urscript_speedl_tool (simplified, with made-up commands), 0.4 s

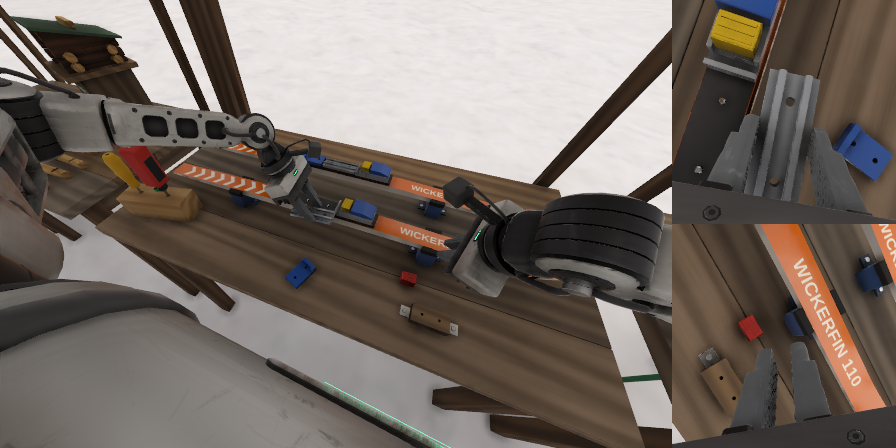R 192 326 202, -3 87 50, 58 -39 72, 13. L -56 402 364, 45 88 -13, -28 0 -96, 39. Base. Head 23 52. Camera 518, 0 78 62, 100 0 0

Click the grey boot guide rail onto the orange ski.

right: speedl(in_tool([0.000, 0.000, 0.000, 0.00, 0.00, 0.00]), a=5)
right: rq_move(225)
left: speedl(in_tool([-0.020, -0.017, -0.028, -0.06, 0.04, 0.14]), a=5)
left: rq_move(195)
set_base([0.000, 0.000, 0.000])
set_head([0.00, 0.00])
